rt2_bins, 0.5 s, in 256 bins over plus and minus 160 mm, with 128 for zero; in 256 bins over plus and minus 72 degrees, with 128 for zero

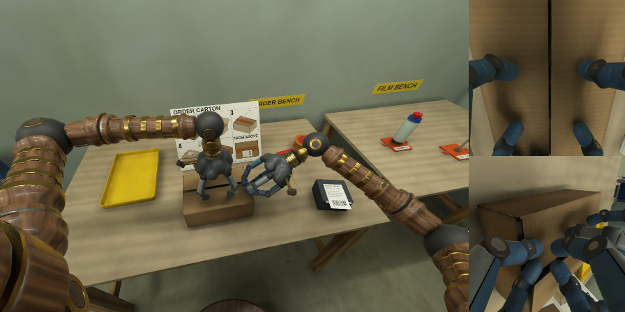R 551 31 134, -26 72 -64, 51 67 54, 21, tips 0 -20 179, 20 0 179, 0 20 179, -21 -1 179. L 544 153 130, 1 0 -100, 42 91 0, 102, tips 0 62 178, 59 0 178, 0 -59 178, -65 1 178. Base. Head 9 45. Camera 117 13 730, 70 12 -71, 16 -99 0

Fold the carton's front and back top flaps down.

0 128 128 128 128 128 128 228 128 128 128 128 128 128 128 128 128 129 130 127 128 128 125 128 128 128 100 128 134 129 140 128 129 128 119 129 116 127 129 128 128 128 128 128
